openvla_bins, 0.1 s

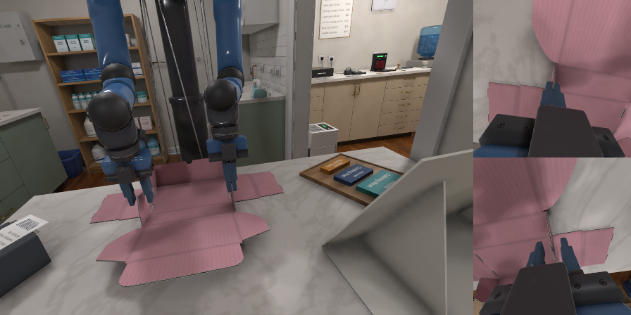R -236 98 578, 5 85 53, -98 14 -12, 32. L -13 71 598, 10 97 23, -98 13 -12, 2. Base. Camera 378, -8 -91 -41

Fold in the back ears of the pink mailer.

128 128 128 128 128 128 86 127 125 134 102 131 125 0 128 128 128
